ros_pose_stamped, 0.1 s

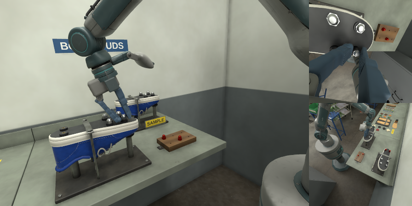R 535 170 190, -10 -31 -94, -29 -90 33, 20. Camera 88 420 353, 74 -63 -25, -66 -75 -7
pose: {position: {x: 0.5348, y: 0.1698, z: 0.1902}, orientation: {x: 0.974, y: -0.153, z: -0.027, w: 0.165}}
gripper: {position: 0.0205}

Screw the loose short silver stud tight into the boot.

pose: {position: {x: 0.5348, y: 0.1703, z: 0.1899}, orientation: {x: 0.974, y: -0.154, z: -0.027, w: 0.164}}
gripper: {position: 0.0108}
